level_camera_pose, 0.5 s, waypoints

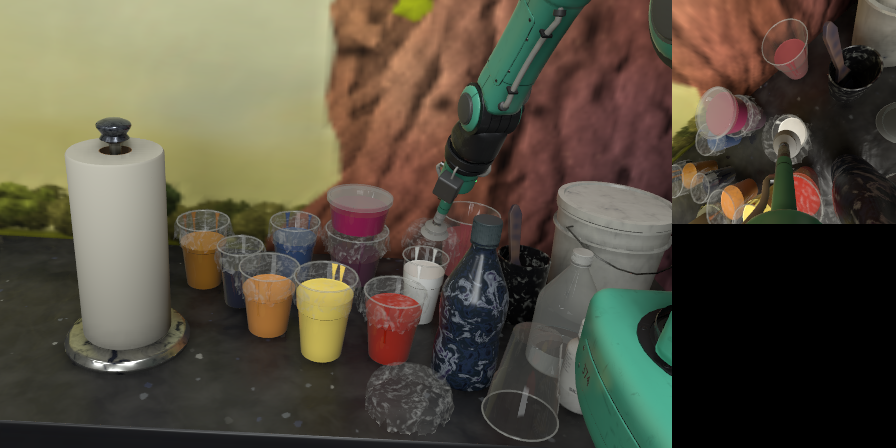R 185 428 955, -10 87 47, 82 34 -46, 0. Camera 595, 3 40 91, 100 -7 0
R546607489490587547582534454000

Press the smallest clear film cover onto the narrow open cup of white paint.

R546609490490587549582535455000
